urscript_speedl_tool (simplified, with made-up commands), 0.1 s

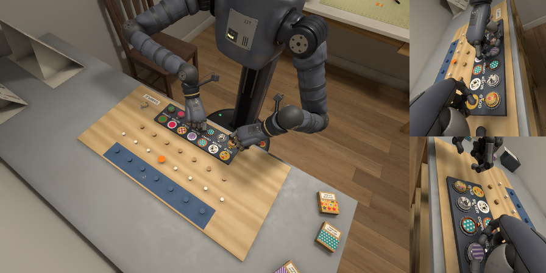R -15 739 530, 0 100 0, 28 0 -96, 15, tips 17 26 107, 17 66 108, 6 45 62, -10 42 56, -22 42 51. L 151 695 417, -1 100 0, 100 1 -8, 24, tips 16 -20 106, 16 -74 107, 6 -44 74, -10 -40 66, -22 -39 59. Base. Camera 1582, 0 84 54, 100 -1 0

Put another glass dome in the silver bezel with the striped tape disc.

right: speedl(in_tool([0.000, 0.000, 0.000, 0.00, 0.00, 0.00]), a=5)
right: rq_move(195)
right: set_thumb([-0.010, -0.029, 0.010])
right: set_index([-0.010, 0.036, 0.000])
right: set_middle([0.000, -0.002, 0.015])
right: set_ring([0.001, -0.012, 0.021])
right: set_little([0.000, 0.000, 0.000])
left: speedl(in_tool([0.000, 0.000, 0.000, 0.00, 0.00, 0.00]), a=5)
left: rq_move(191)
left: set_thumb([0.000, 0.000, 0.000])
left: set_index([0.000, 0.000, 0.000])
left: set_middle([0.000, 0.000, 0.000])
left: set_ring([0.000, 0.000, 0.000])
left: set_little([0.000, 0.000, 0.000])
set_base([0.000, 0.000, 0.00])
